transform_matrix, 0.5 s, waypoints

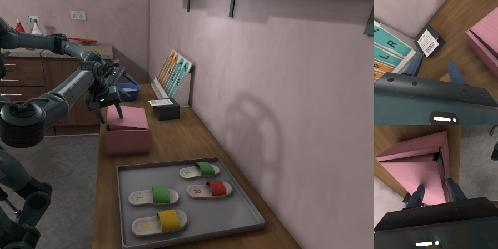R 492 -36 123, 27 31 -91, -96 3 -28, 58. L 581 213 157, 77 5 -64, -51 -56 -66, 62. Base. Camera 504 -953 517, 27 87 -41, 96 -26 8
right matrix: 0.062 -0.960 0.274 0.492 -0.950 0.027 0.311 -0.036 -0.305 -0.280 -0.910 0.123; gripper: 0.058
left matrix: 0.386 -0.509 0.769 0.581 -0.829 -0.557 0.047 0.213 0.405 -0.656 -0.637 0.157; gripper: 0.062
base: 0.000 0.000 0.000

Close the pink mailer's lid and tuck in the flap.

right matrix: -0.021 -1.000 0.020 0.490 -0.947 0.026 0.320 -0.036 -0.320 -0.013 -0.947 0.107
left matrix: 0.093 -0.607 0.789 0.637 -0.995 -0.073 0.061 0.236 0.020 -0.791 -0.611 0.147; gripper: 0.072
